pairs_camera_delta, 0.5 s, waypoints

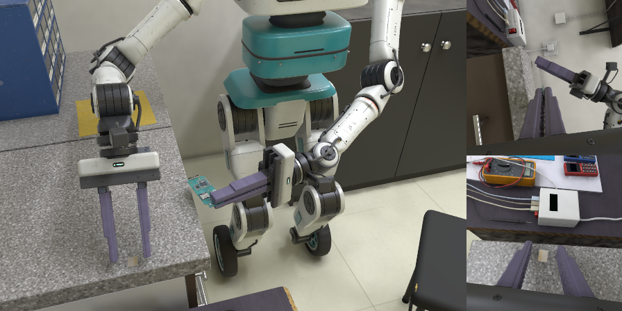R -176 165 711, 11 99 3, -98 11 -15, 44. L -30 85 807, -86 30 -40, -1 -81 -59, 3. Camera 581, -1 -81 -59

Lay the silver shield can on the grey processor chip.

R: position x=+1 y=+15 z=+8 rotation rx=-0.1 ry=+0.0 rz=+0.0 grip=-4 | L: position x=+0 y=+0 z=+0 grip=-3
